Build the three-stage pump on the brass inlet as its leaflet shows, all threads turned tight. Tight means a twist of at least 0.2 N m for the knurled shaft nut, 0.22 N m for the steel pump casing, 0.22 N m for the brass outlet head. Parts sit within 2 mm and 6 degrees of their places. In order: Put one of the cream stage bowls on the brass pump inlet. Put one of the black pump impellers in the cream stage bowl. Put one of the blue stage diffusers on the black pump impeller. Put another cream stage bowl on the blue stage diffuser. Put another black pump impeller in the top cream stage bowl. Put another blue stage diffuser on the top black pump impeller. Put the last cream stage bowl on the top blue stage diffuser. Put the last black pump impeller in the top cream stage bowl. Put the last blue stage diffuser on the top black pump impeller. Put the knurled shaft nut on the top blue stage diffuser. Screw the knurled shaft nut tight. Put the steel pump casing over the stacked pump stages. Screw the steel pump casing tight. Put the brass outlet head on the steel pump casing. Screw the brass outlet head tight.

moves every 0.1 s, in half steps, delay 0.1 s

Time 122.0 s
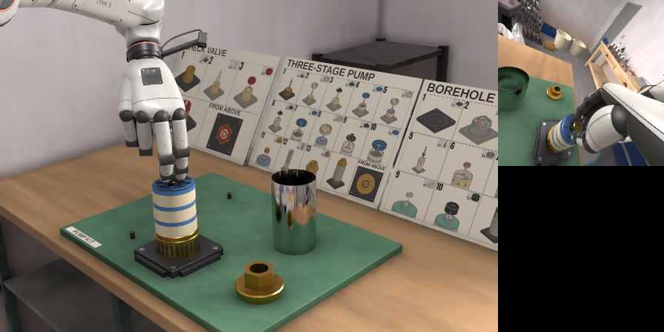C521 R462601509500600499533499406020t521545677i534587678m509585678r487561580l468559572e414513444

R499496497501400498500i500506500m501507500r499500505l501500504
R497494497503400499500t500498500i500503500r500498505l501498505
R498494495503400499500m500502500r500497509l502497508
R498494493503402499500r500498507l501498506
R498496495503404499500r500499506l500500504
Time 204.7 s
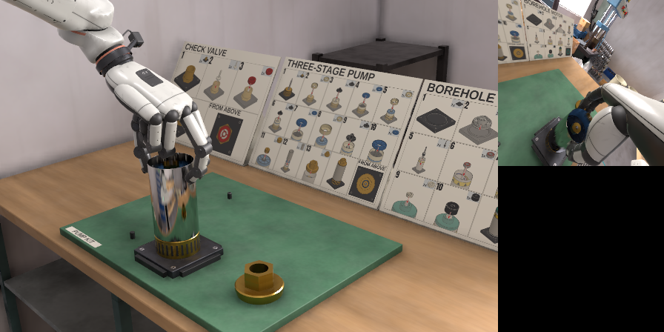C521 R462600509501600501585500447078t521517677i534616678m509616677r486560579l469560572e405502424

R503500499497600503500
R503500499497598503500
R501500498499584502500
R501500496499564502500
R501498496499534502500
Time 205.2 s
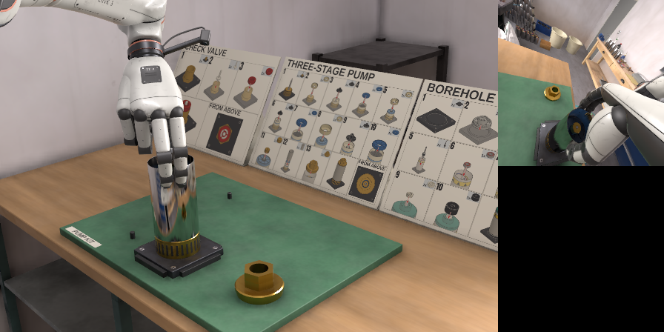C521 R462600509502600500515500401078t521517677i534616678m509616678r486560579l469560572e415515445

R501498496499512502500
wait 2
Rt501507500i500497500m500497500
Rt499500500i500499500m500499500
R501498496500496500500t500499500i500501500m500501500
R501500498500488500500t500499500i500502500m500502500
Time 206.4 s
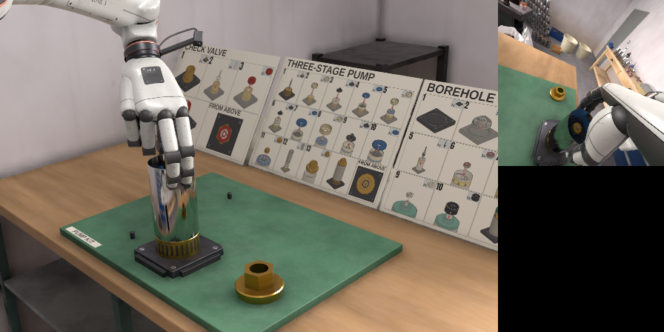C521 R463601509500600499541499409087t520512677i534621678m509621678r486560580l469559573e413512442

R499496497503400499500l501499505
R499496497503402499500
R497496497503400499500r500500503l500500502
R500496496503400499500r500500503l500500502
R500496496503404499500l500500502
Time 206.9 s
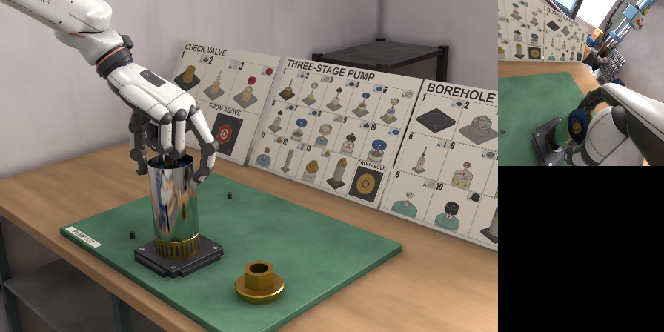C521 R462601509499600499600501490091t521510677i534622678m509622678r486558591l469556581e402499412

R499496497504416500500r500499502l501500502
R499496497504430500500l501500502
R500496496504436500500
R501496496504446500500l500499501
R501496496504460501500
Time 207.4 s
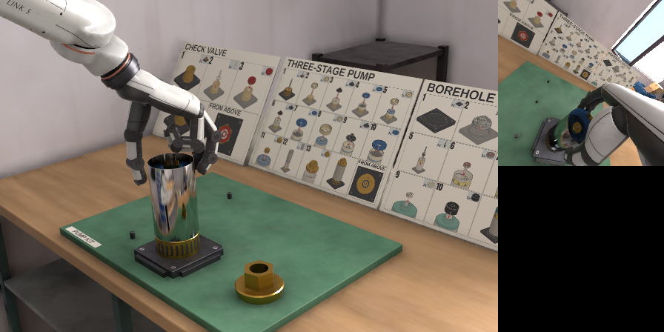C521 R462601509500600498583501555091t521510677i534622678m509622678r486557594l470556584e398497399

R501498498502466501500
R501498498502466501500
R503498499502464501500
R503498497502464501500
R501498498502464501500
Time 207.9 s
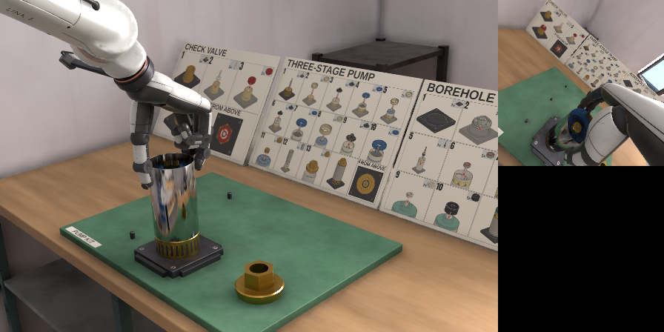C521 R462600509500600499558501581091t521510677i534622678m509622678r486557594l469555584e398497397

R501498498501466503500
R501498498501466503500
R501498498503464503500
R501498498501462503500
R502498501502458501500
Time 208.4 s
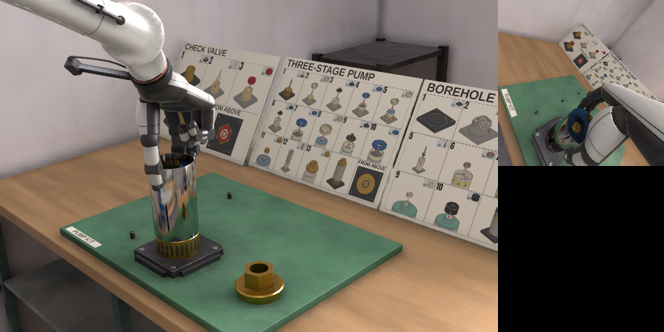C521 R462600508500600499527501596091t521510677i534622678m509622678r486557594l469555584e400498400

R502498501502452501500
R501498498501464503500
hold
hold
hold
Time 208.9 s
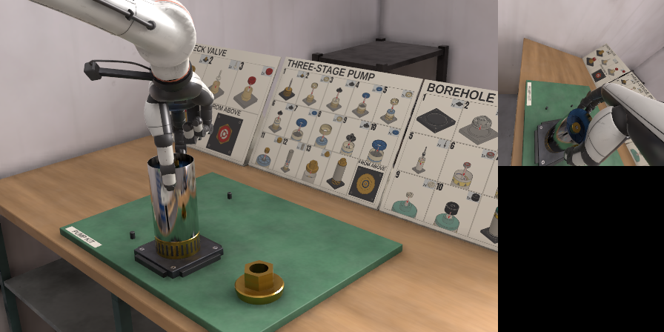C521 R463600509501600499495501600091t521510677i534622678m509622678r486557594l469555584e405498404

Rt500501500i500499500m500498500
Rt500507500i500493500m500495500
Rt500510500i500490500
R499500497500502500500t500504500i500496500m500495500
R499500497500506500500t500498500i500501500m500495500
R499498497500512500500t500500499i500499500m501500500
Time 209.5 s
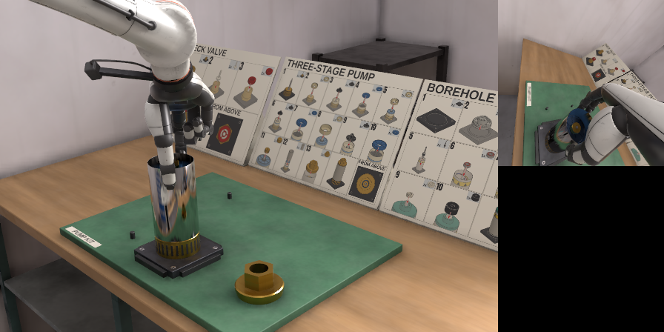C521 R462600509500600499496501600080t521516677i534617678m509617678r486557594l469555584e405498404

R501500498500526500500t501507500i499496500m500498500r500500498l501500499
R501500498500542500500t501513499i499493499m500495499r500500496l501501496
R499498497500544500500t501515499i499492499m499493499r500500496
R499498497501540498500r500500496l501501496
R499498497501538498500t501515499i499490500m500491499r500500496l501501497
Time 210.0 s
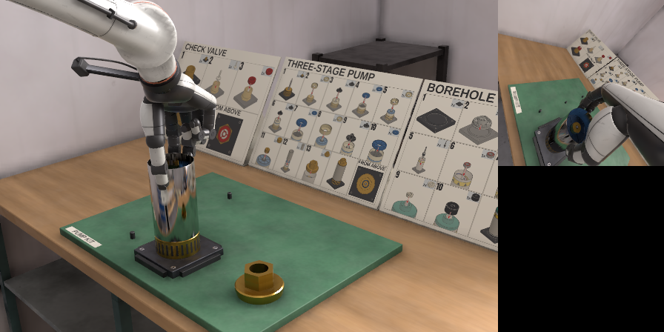C521 R462601509499600499524501597078t521517676i534617678m509616678r486557590l470556581e401498401

R498498499501536498500r500500496l501501497
R498498499499536497500m500492499r500501496l500501497
R499498497499534497500r499501496l500501497
R499498497500536500500
R499498497500536500500r499501496l500501497
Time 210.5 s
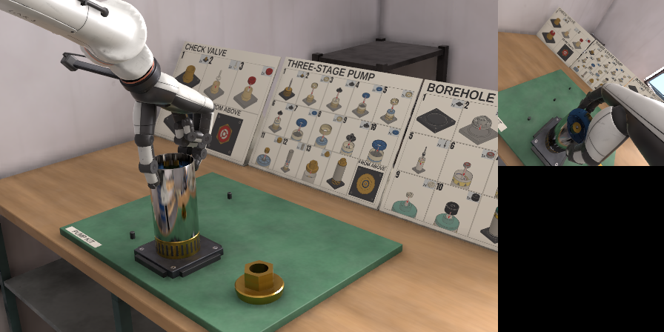C521 R462601509499600500556500583078t521517676i534616678m509616678r486557584l470558576e398497397

R499498497498536499500
R498498499498536499500
R498498499498542499500r500502499l500501499
R499498497498552499500
R501498498498562499500
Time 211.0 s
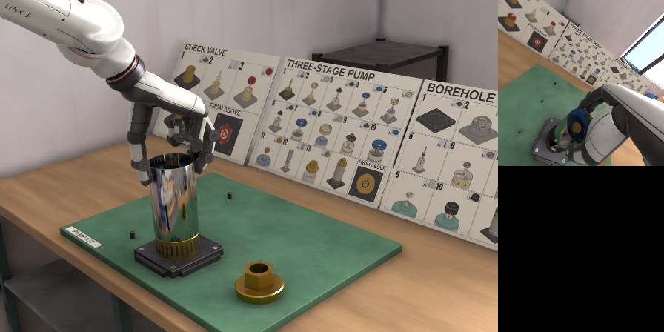C521 R462601509499600501582501558078t520517676i534616678m509616678r486559580l469559573e398497398

R501498498498570499500i499491499r500502499
R500498500496582499500
R500498500496584499500
R500498500497572501500
R501498498497558501500
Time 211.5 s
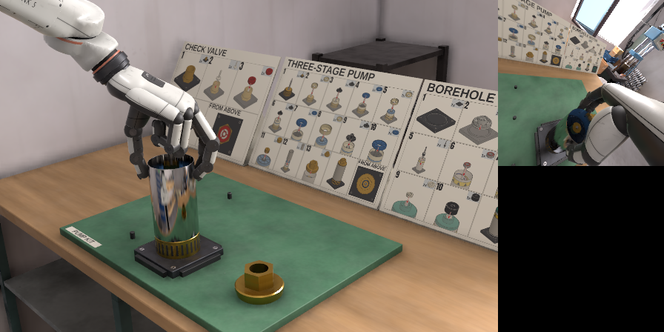C521 R462600509500600501600500492078t520516677i534615678m509615678r486561579l469560572e402499413

R501498498496542500500
R501498498497532501500
R501498498497530501500
R499498497497532501500t505516499
R499498497500532500500
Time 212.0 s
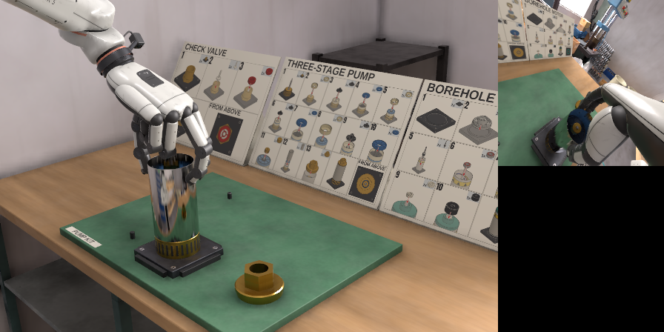C521 R462601509500600500587500450077t518516676i534615678m509615678r486561579l469560572e406504427

R500498496500532500500
R500498496497532501500
R501498498497532501500
R501498498500532500500
R500498496500528500500t509516499
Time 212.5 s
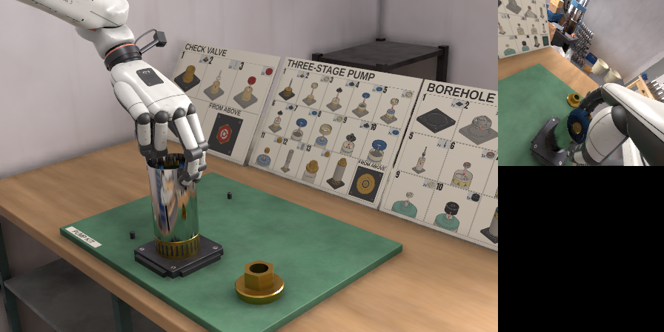C521 R462601509500600500571500429077t517517676i535615678m509616678r486561579l469560572e408506434

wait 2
R501498498t510516499
hold
Rt506509500i499495500m500496499
Rt500501500i500499500m500499500
Rt499499500i500501500m500501500
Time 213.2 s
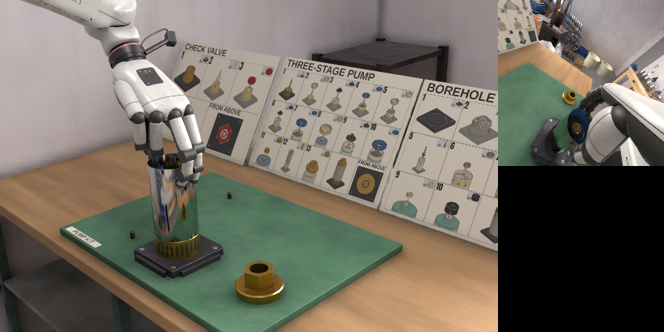C521 R462600509500600500563500422078t518516676i535615678m509616678r486561579l469560572e409508436

Rt500499500i500502500m500501500
Rt500498500i500502500m500502500
Rt500497500i500503500m500503500
Rt502494500i499506500m500506500r500499502l500499502
Rt503496500r500497509l501497507
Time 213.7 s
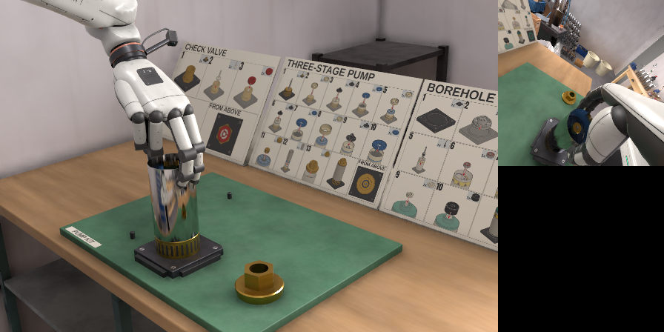C521 R462600509500600500562500421085t517513676i535619678m509619678r486561580l469560572e409508437

Rt504498500r500499507l500498505
Rr500499503l501498507
Rr500500503l500500504
hold
R500492496r499501504l501500502
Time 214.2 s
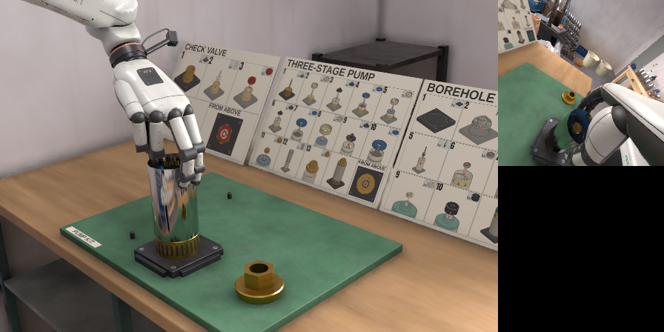C521 R462600509500600500562500421092t521510676i534623678m509624678r486558588l469557582e409508437

R500482496500494500500r500500503
R501470498500486500500
R501458498500474500500r500499502l500499501
R501454496502468501500l500499501
R500462496502472501500r500499502
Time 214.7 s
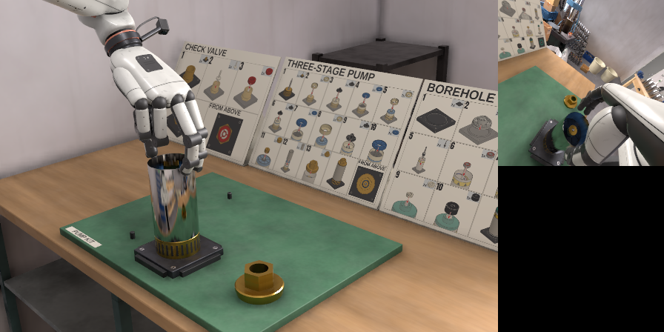C521 R463593509500600500572500431092t521510676i534623678m509624678r486558592l469556584e408506433

R499474497501482498500l501500501
R499488497501492498500
hold
hold
hold
R517494483500492500500t500506500i500496500m500495500
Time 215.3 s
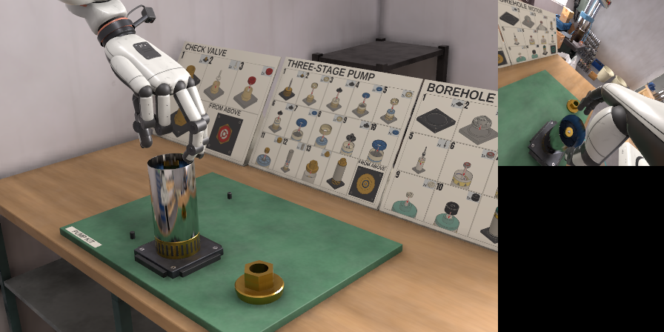C521 R462589509500600500580500440092t521510676i534623678m509624678r486557594l470556585e406503427

R539490465500484500500t500511500i500490500m500489500
R563488440502472501500t500512500i500489500m500488500
R580492423500462500500t500502500i500495500m500495500
R591492412500458500500t501504500m500498499r500500499l500500499
R592496413501456498500t501500500i500497500m500497500r500499500l500499500
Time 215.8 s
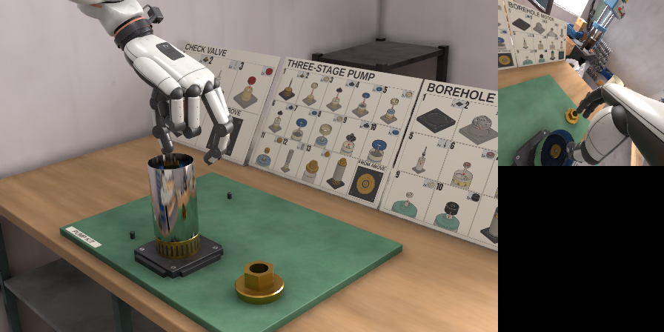C521 R475588498499600500591500458070t521521676i534613678m509612678r486557594l470556585e405500414

R592510415501458496500t500504500i500495500m500496500l500499500
R586534419501460496500t500502500i500498500m500499500r499500500l501500500
R563570440501472496500t500509499i499496499m500497499r500501497l500501498
R537600465501486496500t499500500i500498500m500499500r500501500l500501500
R515618484501494496500t500504500i500496500m500496500r500500499l500500499
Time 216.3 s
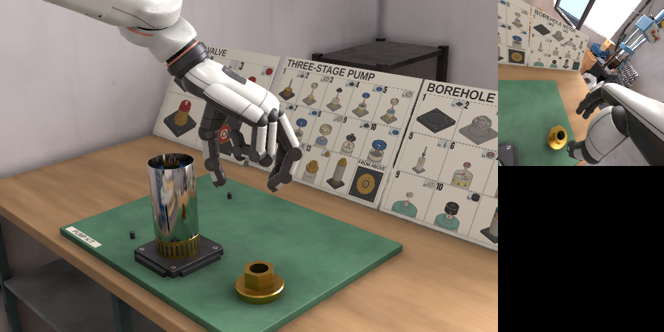C521 R498599477498600500600502495060t522527676i533608678m509608677r486557592l470556583e403498402

R503620493t500498500i500501500m500501500r500500502l501500501
R498594499t500499500m500501500r500500501
R498566499
R498534499
R499510497
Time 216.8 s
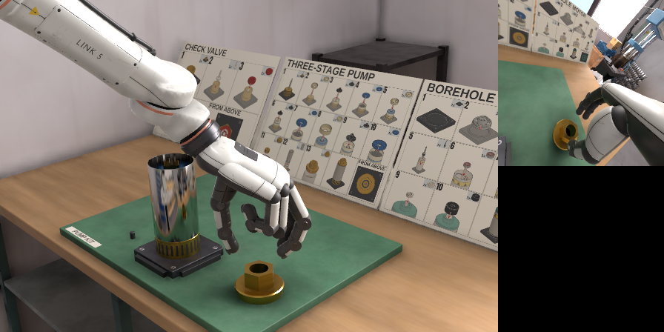C521 R500623476499600500600501497061t521525676i534608678m509608678r486557594l470556584e409499409

hold
hold
R498518499
R500534500
R500540500499500497500
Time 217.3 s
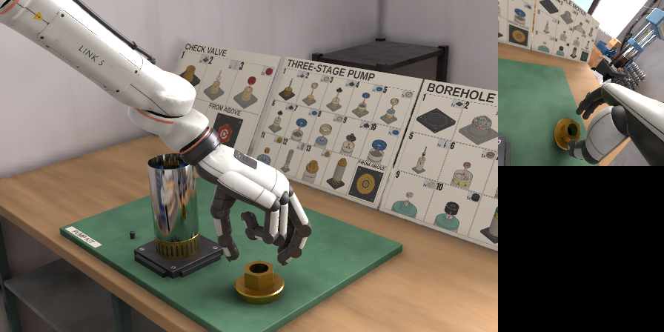C521 R500626476499600500600501496061t521525676i534608678m509608678r486557594l470556584e410500410

R500534500
R498526499
R499514497
R499506497
hold
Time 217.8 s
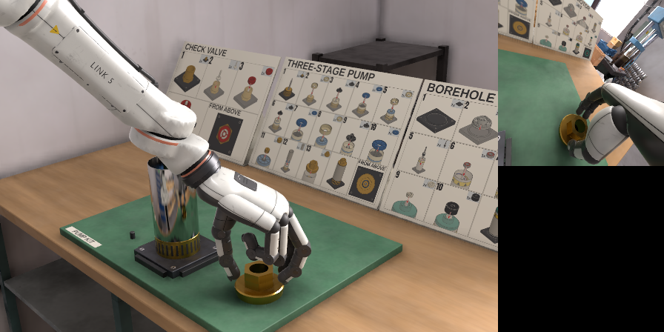C521 R500634476500600500600500497061t521525676i534608678m509608678r486557594l470556584e414501415

hold
hold
Rt500505500i500495500m500495500
Rt500511500i500489500m500489500
Rt500511500i500489500m500488500
Rt500505500i500495500m500499500
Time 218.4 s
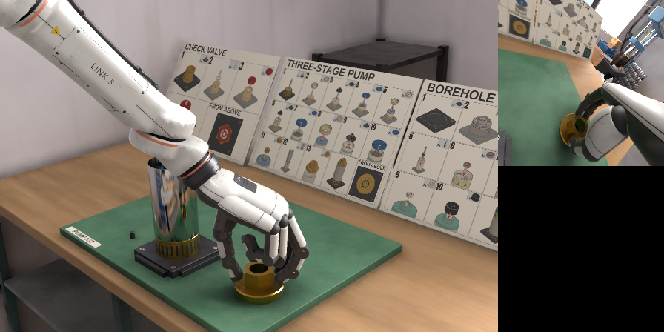C521 R500635476500600500600500496046t521533676i534600678m509600678r486557594l470556584e414501415

Rt501504499m500498499r500500499l500500499
Rt502516496i499494498m499493497r500500496l500500496
Rt502526493i498488497m499487496
Rr500500496l501501496
Rt502527493i499485497m500485496r500500496l501501496
Rr500500496
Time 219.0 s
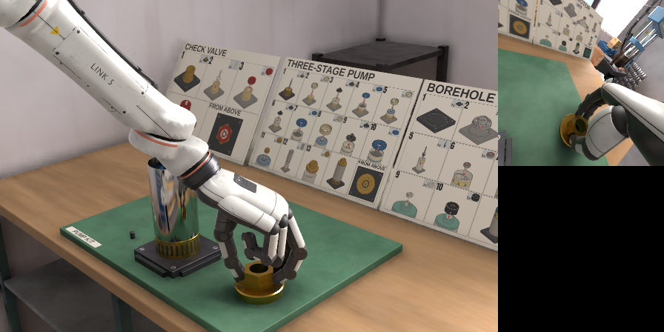C521 R500635476500600500600500497041t521536676i533598678m509599677r486557589l470556580e414501415

Rr500501496l500501497
Rt502528492m499486495r500501496l500501497
hold
Rr499501496l500501497
hold
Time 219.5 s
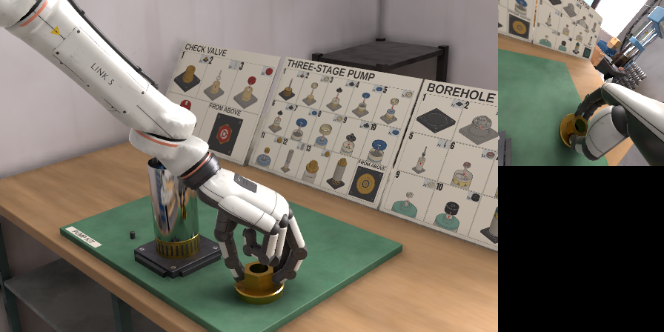C521 R500635476501600500600499496041t521536676i534598678m509598678r486558583l470558575e414501415

hold
R499490497r500502499l500501499
R499476497
R500448500
R500418500r499502499
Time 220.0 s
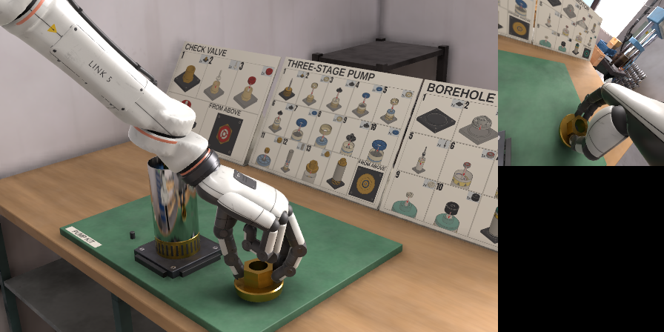C521 R500632476500600500600500496041t521536676i534598678m509598678r486560580l469560572e414501414

R500390500
R498376499
R495376502499490502500
R488380510499474504500
R481398516497458503500
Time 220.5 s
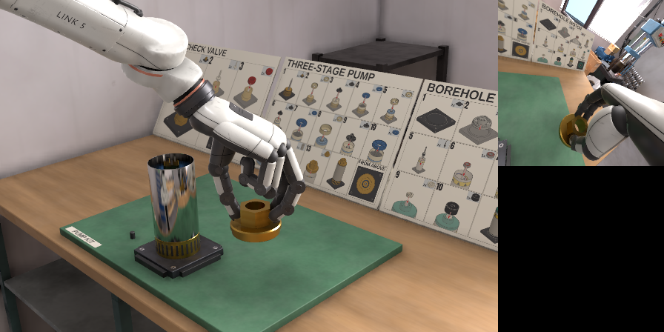C521 R499600477500600499600500505041t521536676i534597678m509598678r485561579l469560572e400498400

R474422522497444501500
R471448526497440501500
R472464524497442501500
R474472522499444502500
R474478522499446502500
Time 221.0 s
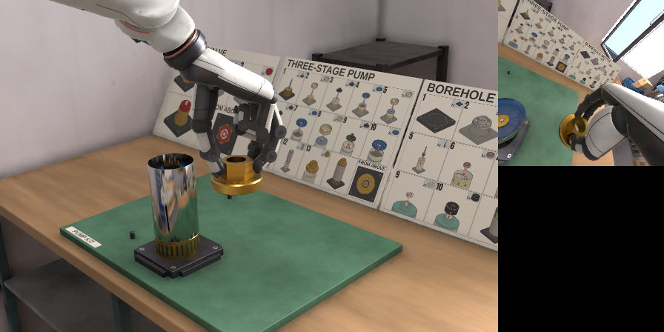C521 R492588482501600495586502551041t521536676i534597678m509598678r485561579l469560572e395497394

R474480522499446502500
R474482522499446502500
R474484522499444502500
R474484524499442502500
R471484526499440502500
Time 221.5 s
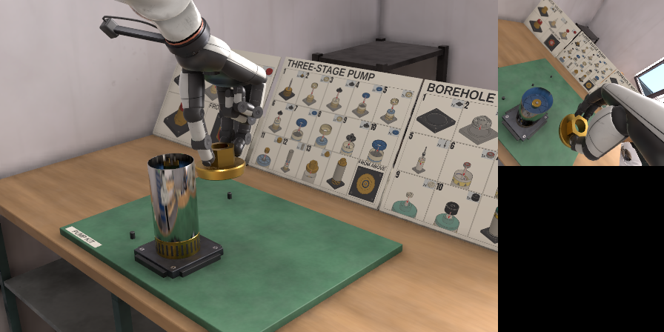C521 R485585488503600492549505587041t521536676i534597678m509598678r485561579l469560572e395497394

R471484526499440504500
R469486525499440504500
R471486526499440504500
R469484525499438504500
R469484525499438504500
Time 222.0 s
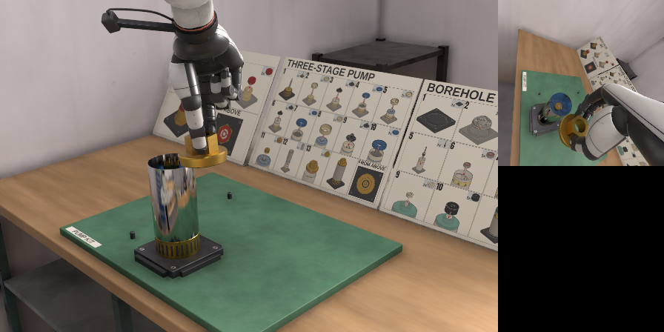C521 R477582496507599492494509599041t521536676i534598678m509598678r485561579l469560572e402498400

R469486525497440503500
R469486525496438505500
R469486525496438505500
R470486523495440502500
R467488524495440502500
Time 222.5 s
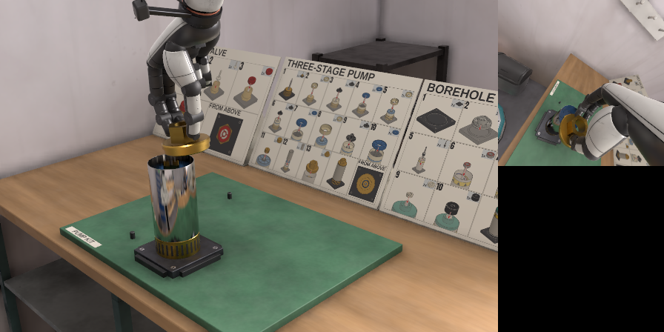C521 R469579503510599493440511579041t521536676i534598678m509598678r485561579l469560572e412500411

R469496525494440504500
R470506523494442504500
R479520516497458503500
R486532508497476503500
R494526500497490501500
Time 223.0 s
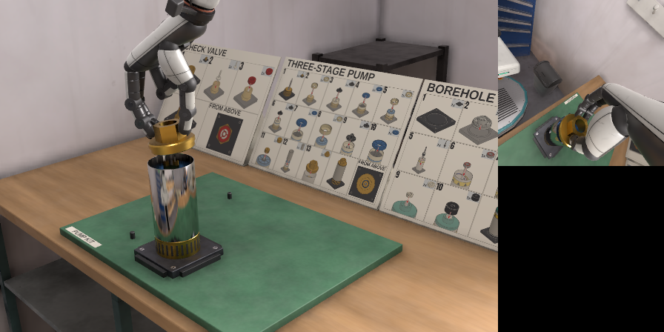C521 R463582509512599495410513541041t521536676i534598678m509598678r485561579l469560572e420505423

R498506499499498502500
R499494497
hold
hold
R499498497
R498500499501500503500
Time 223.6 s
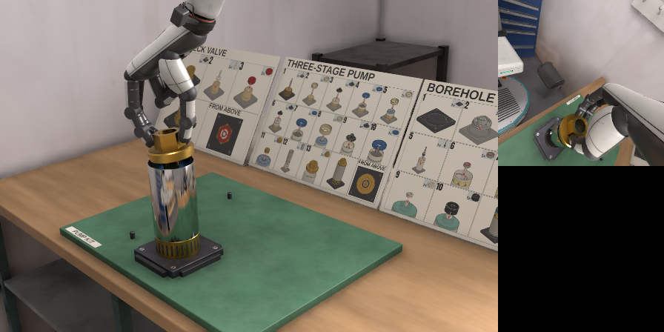C521 R462585509511599495409512539041t521536676i534598678m509598678r485561579l469560572e422506425

R498502499
R498502499
R496500499
R496500499
R499500497503498503500
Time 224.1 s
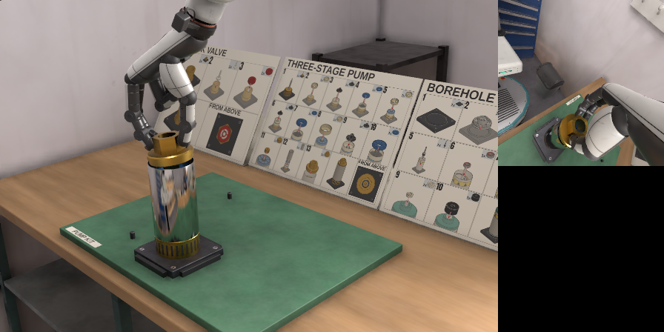C521 R462587509510599495409511539041t521536676i534598678m509598678r485561579l469560572e422506425

R501500496504498508500
R505498493504500512500
R507496492505500515500
R507498494507500511500
R503502497
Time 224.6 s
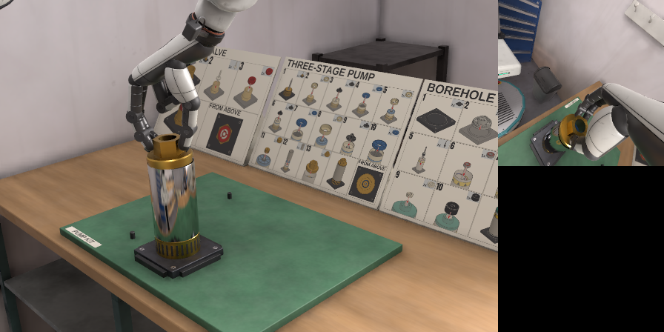C521 R462588509501600499408501538041t521536676i534597678m509598678r485561579l469560572e426508426

R499502497501500503500
R499502497
R499504497
hold
R499494497
hold
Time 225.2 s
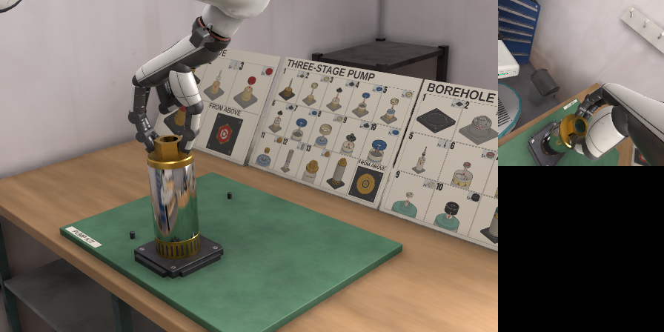C521 R462588509499600500408499539041t521536676i534597678m509598678r485561579l469560572e426508426

hold
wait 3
R499496497500520500500
R499496497500542500500
R500496496500566500500
R500496496499584497500
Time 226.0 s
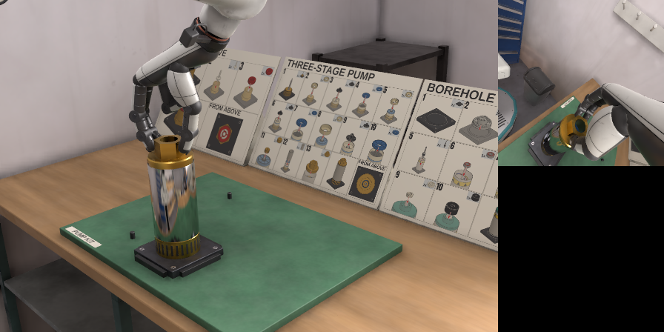C521 R462589509499600499415500552041t521536676i534597678m509598678r485561579l469560572e423506423

R500496496501588498500
R500496496501584496500
R500496496501580496500
R499496497503568497500i498486496
R499496497503558497500
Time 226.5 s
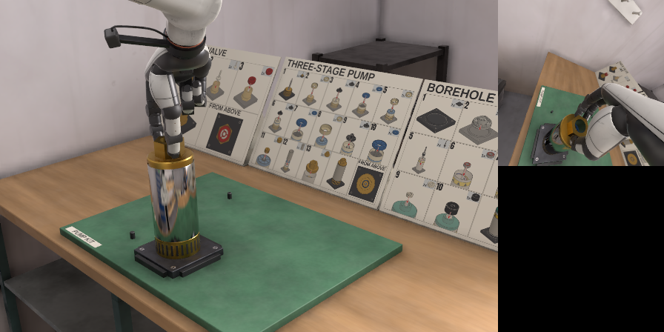C521 R462589509499600499483501598041t520535676i534597678m509598678r485561579l469560572e404498404

R499496497501552496500
R500496496499552497500
R499496497499550497500
R499496497499544497500
R499496497499542497500
